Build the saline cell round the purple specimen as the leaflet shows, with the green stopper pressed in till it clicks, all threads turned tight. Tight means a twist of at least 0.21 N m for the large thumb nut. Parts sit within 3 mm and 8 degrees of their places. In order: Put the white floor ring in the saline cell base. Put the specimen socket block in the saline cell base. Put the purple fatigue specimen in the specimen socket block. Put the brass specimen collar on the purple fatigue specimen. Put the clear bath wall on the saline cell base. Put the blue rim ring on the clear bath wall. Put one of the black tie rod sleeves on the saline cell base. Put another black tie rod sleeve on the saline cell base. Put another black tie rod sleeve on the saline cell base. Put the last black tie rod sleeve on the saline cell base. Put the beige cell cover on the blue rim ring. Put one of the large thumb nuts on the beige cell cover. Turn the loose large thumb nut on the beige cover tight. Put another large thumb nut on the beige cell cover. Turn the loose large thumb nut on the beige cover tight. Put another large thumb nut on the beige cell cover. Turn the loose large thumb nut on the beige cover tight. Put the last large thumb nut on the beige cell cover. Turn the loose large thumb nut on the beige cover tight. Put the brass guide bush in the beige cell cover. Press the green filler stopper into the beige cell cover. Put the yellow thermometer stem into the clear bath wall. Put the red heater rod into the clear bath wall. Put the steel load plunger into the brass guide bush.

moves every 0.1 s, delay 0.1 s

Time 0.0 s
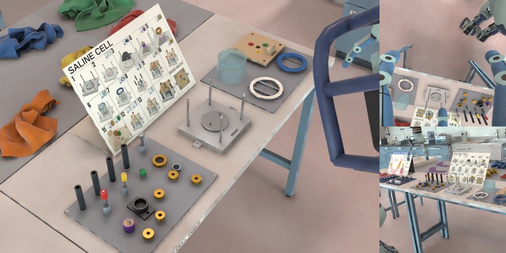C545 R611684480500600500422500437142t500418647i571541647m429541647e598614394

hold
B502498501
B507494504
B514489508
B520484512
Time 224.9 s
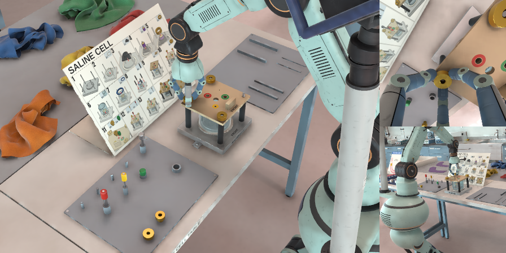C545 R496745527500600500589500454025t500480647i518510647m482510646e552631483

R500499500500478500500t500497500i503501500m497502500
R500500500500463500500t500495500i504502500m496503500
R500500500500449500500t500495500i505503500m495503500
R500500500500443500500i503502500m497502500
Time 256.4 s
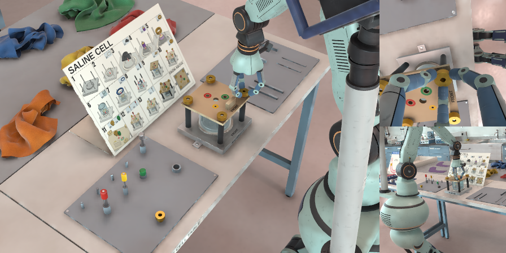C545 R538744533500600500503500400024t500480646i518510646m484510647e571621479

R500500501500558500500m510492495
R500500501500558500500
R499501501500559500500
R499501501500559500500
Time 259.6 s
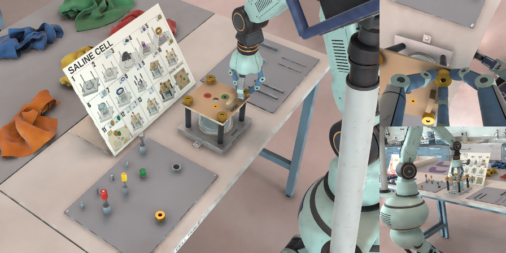C545 R538744534500600500566500425024t500481646i518511646m483511647e571621479

R500500501500487500500t500499500i501500500m499501500
R499500501500478500500t500497500i503501500m498502500
R499500501500463500500t500495500i505502500m497503500
R500500500500450500500
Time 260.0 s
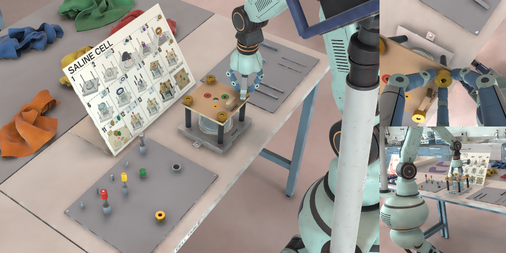C545 R538744534500600500588500452031t500478646i520513646m479512647e571621479

R501500500500445500500i502501500m498501499
R500500500500443500500m498501499
R500500500500443500500t500499500
R500500500500442500500m499500500
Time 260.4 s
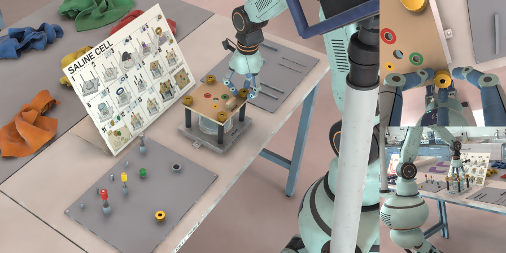C545 R538744534500600500594500533036t500475646i522514646m478514646e571621479

R500500500500442500500i501500500
R500500500500443500500
R500500500500443500500t500499500
R500500500500443500500
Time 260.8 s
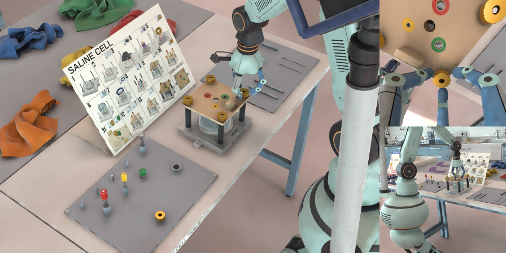C545 R538744534500600500536500593037t500474646i523514646m477514647e571621479

R500500500500443499500
R500499500500442499500
R500498500499442500500
R500497500499442500500
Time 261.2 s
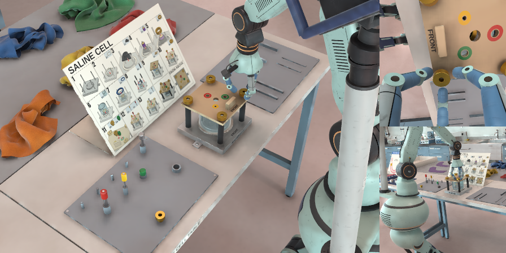C545 R538743534500600500452500588037t500473646i523514646m477514647e571621479

R500498500500443500500
R500500500500443500500
R500500500500443500500
R500500500500443500500
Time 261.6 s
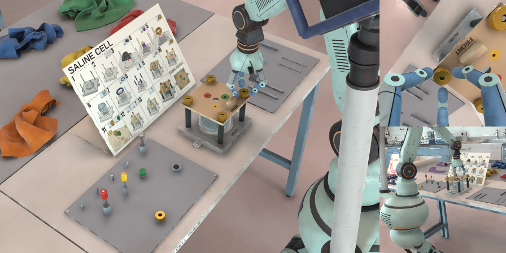C545 R538743534500600500402500521037t500473646i523514646m477514647e571621479

R500502500501442500500
R500503500501443500500
R500502500500442499500
R500501500500443499500
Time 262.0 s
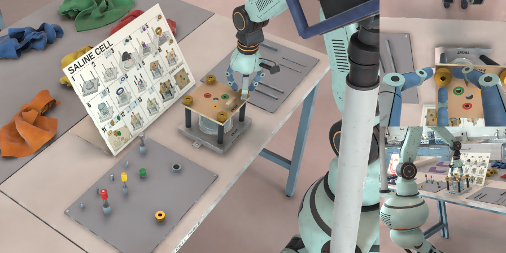C545 R538744534500600500420500440037t500473646i523514646m477514647e571621479

R500501500500442500500
R500500500500447500500
R500500500500467500500
R500500500500487500500
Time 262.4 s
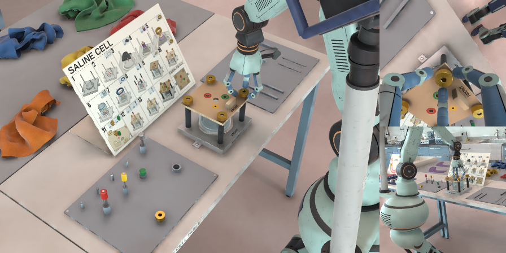C545 R538744534500600500480500402037t500473646i523514646m477514647e571621479

hold
hold
R500500500500503500500t500504500i497498500m504497500
R500500500500505500500
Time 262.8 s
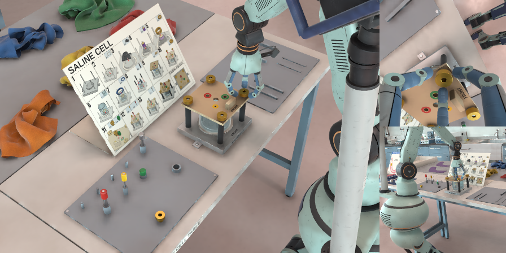C545 R538744534500600500481500402036t500474646i523513646m478513647e571621479

R500500500500510500500i497498501m504497500
R500500500500517500500t500504501i496498501m505497500
R500500500500533500500t500504501i496498500m505498500
R500500500500549500500t500504501i499499500m505498500
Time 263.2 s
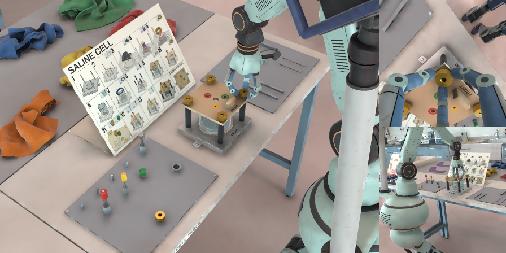C545 R538744534500600500453500412027t500479647i520511648m482511647e571621479

R500500500500557500500t500501499i497499499m502498499
R500500500500558500500t500504498i492497497m505496497
R500500500500558500500t500508496i487495495m509493495
R500500500500558500500t500510496i485494494m511492494
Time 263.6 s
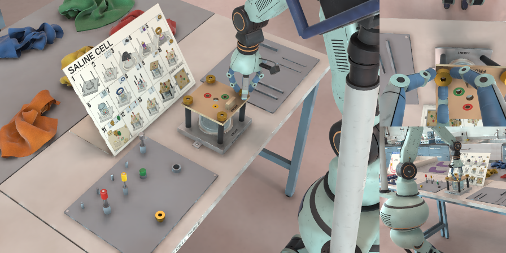C545 R538744534500600500403500477025t500479647i519510647m483510647e571621479

R500500500500559500500i487494494
R499500500500559500500t500510496
R499500500500558500500
R499499500500558501500m512494494
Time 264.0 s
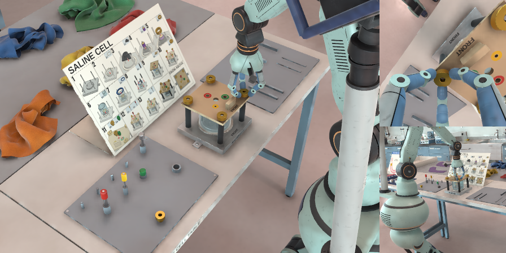C545 R538744534500600500421501561024t500479647i518510647m483509647e571621479

R499499501501558501500
R499499501500557500500
R499499500500558500500
R499499501500557500500
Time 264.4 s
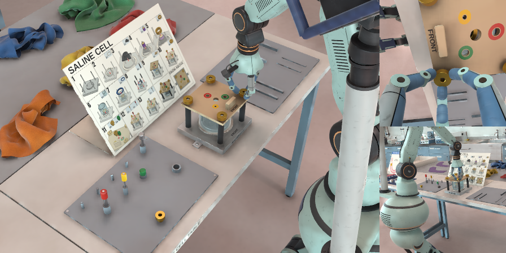C545 R538744534500600500495500600024t500479647i518510647m483509647e571621479

R499499501501559500500
R499499501501558501500
R499499501501557501500i490494495
R499499501500559500500
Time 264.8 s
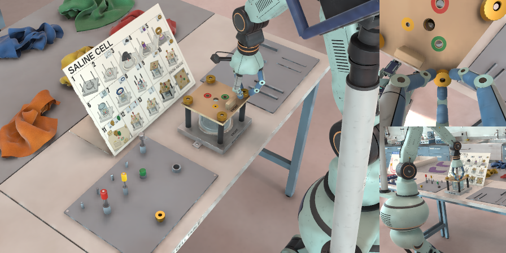C545 R538744533500600500574500568024t500480647i518510647m482509647e571621479

R499499501500558500500
R499499502501559500500
R499499502501558500500
R499499502500558501500
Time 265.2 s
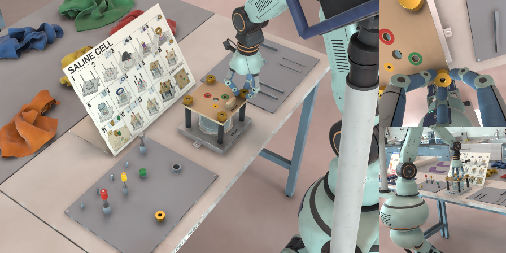C545 R538744533500600500599500488024t500480647i518511647m482510647e571621479

R499499502500559501500
R500499501501554500500
R500499501501533499500
R500499501500512500500
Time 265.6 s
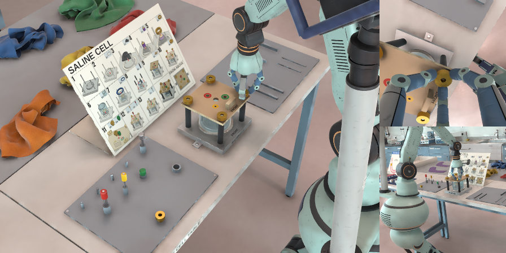C545 R538744533500600500566500425024t500481647i518511647m483510647e571621479

hold
hold
R500499501500497500500t500506497i492494496m509494495
R500498501500494500500t500502499i497498499m503498499
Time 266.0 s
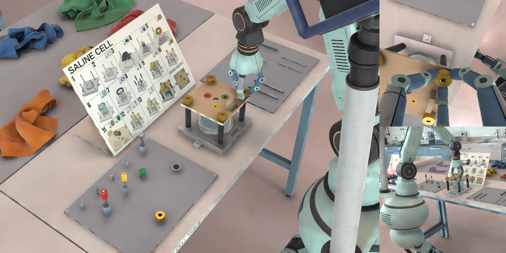C545 R538744533500600500565500424024t500481646i518511647m483510647e571621479

R500498501501487500500t500499500i501500500m499501500
R500499501501478500500t500497500i503501500m498502500
R500499501500463499500t500495500i505502500m497503500
R500500500500450499500t500494500i505502499m496503499
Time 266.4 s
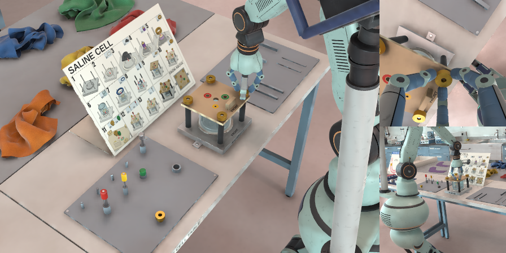C545 R538744534500600500587500450031t500478647i520512647m479512647e571621479

R500500500500444500500i503501500m496503499
R500500500500443500500m498501499
R500500500500443500500
R500500500499443500500m501499500
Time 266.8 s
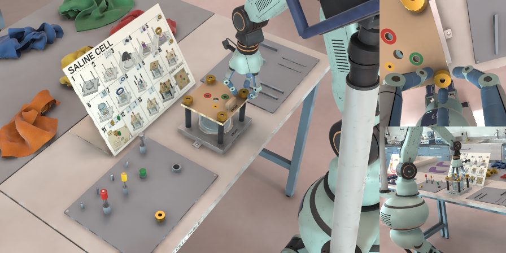C545 R538744534500600501594500533038t500474647i524514647m476514646e571621479

R500500500499443500500
R500500500500442500500
R500500500500444500500
R500500500500443500500
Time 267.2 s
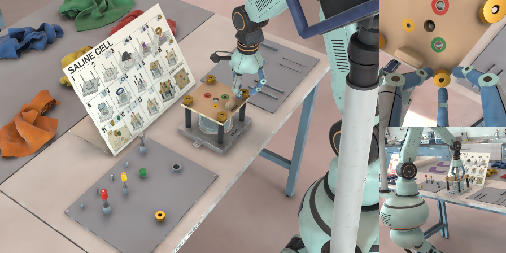C545 R538744534500600500537500593037t500474647i524513647m477513646e571621479

R500500500500442500500
R500500500500443500500
R500498500500443500500
R500497500500443500500
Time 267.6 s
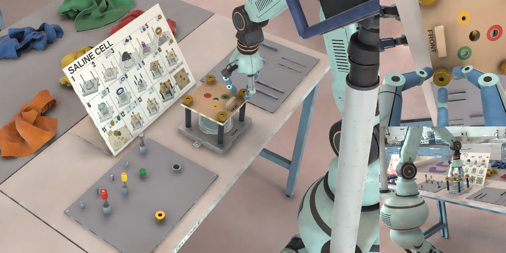C545 R538743534500600500453500588037t500474647i524513647m477513646e571621479

R500498500500442500500
R500500500500443499500
R500500500500443499500
R500500500500443500500
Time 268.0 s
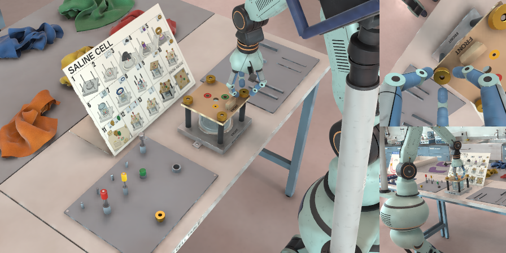C545 R538743534500600500402500522037t500474647i524513647m477513646e571621479

R500501500500443500500
R500503500500443500500
R500503500500443500500
R500501500500444500500
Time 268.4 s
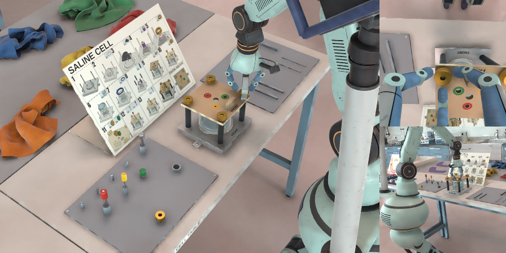C545 R538744534500600500420500439037t500474647i524513647m477513646e571621479

R500500500500443500500
R500500500500447500500
R500500500500467500500
R500500500501488500500
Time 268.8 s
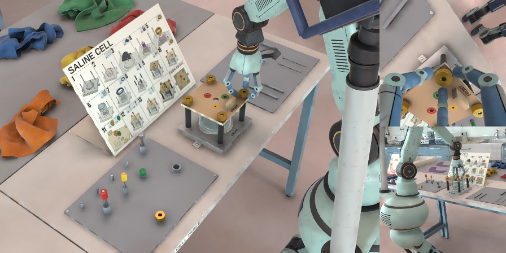C545 R538744534500600500479499402037t500474647i524513647m477513646e571621479

hold
R500500500500500500500
hold
hold
R500500500500502500500t500505500i495497500m504498500
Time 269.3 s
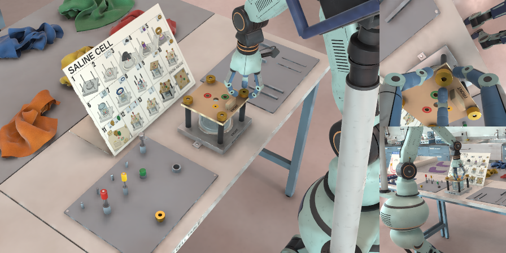C545 R538744534500600500481500402037t500474647i524513647m477513646e571621479

R501500500500505500500
R501500500500510500500t500505500i495497499m504498500
R500500500500517500500t500505500i495497499m504498500
R499500500500533500500t500505500i499500499m504498500
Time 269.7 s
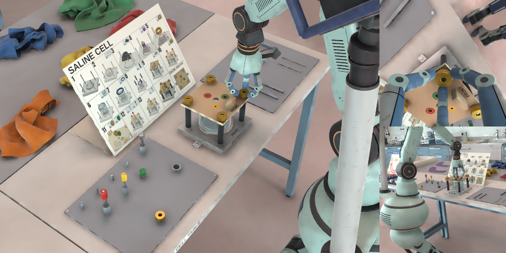C545 R538744534500600500465500406027t500479647i520511647m481511647e571621479

R499500500500548500500t500502500m500499500
R500500500500556500500t500503498i494498498m503497498
R500500500500559500500t500506497i488495496m507495496
R500500500500559500500t500509496i485494494m510494495
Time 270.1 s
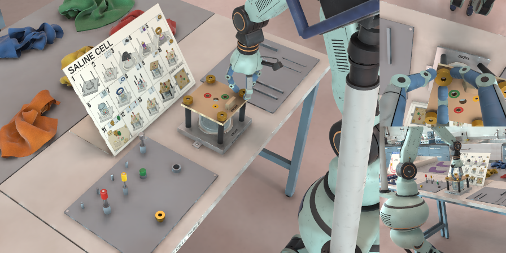C545 R538744534500600500409500459026t500480647i520510647m482510646e571621479

R499500500500557500500
R499500500500558500500t500509496i487495494
R499500500500558501500m510496496
R499500501500558501500i488495495
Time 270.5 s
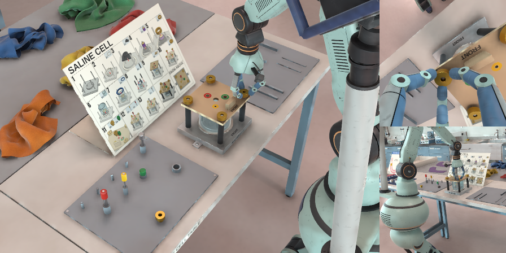C545 R538744534500600500409500542025t500480647i519510646m482509646e571621479

R499499501500558500500
R499499501500558500500
R499500501501558500500
R499500501501558500500
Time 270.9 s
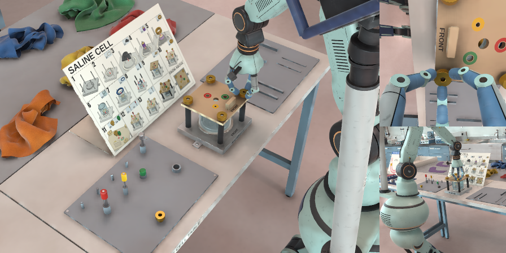C545 R538744533500600500474500596025t500480647i518510646m482509646e571621479

R499499501500558501500i489494495m511497496
R499499501500558501500
R499500502501558500500
R499500502501558500500
